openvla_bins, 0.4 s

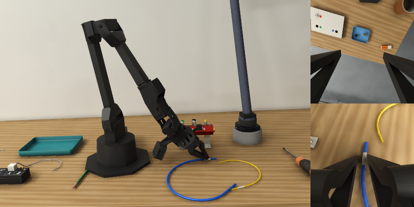R 156 168 963, 67 69 28, 18 22 -96, 15. L 816 -144 780, 1 97 23, 99 -4 14, 66. Camera 437, -6 -96 -26

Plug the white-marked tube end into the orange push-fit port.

129 130 129 129 129 128 57 128 128 128 128 128 128 255
